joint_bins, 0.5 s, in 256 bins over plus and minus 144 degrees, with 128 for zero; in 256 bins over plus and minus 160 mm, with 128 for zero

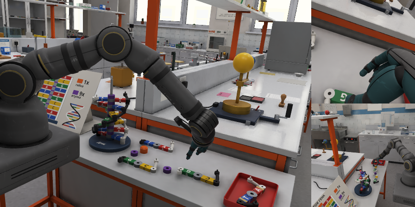R joints 51 60 -11 75 69 55 -80, 445 -351 84, 10 42 -90, 97 -25 0, 25, tips 13 13 104, 13 65 105, 6 37 62. Torso joints 573. Base. Camera -341 -646 487, 83 49 -27, 52 -85 7

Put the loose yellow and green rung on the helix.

129 131 128 124 129 126 130 79 128 128 128 128 128 128 128 128 128 128 128 128 128
